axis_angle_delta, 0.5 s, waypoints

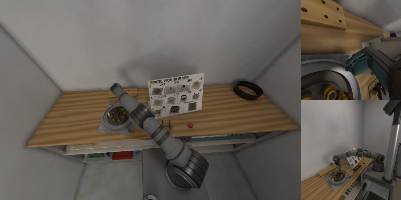R 511 280 44, -26 14 -96, 49 -83 -25, 0, tips 11 34 103, 19 42 104, 5 44 105. Base. Camera 17 154 693, 64 -5 -76, -7 -100 0

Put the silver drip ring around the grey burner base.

position: 0.0 0.0 -0.5; rotation: 0.92 0.38 -0.04 0.4; gripper: 0.0; thumb: 0.8 4.1 -3.1; index: -0.5 -1.7 -1.0; middle: -0.2 -2.3 -1.6
base: 0.0 0.0 0.0
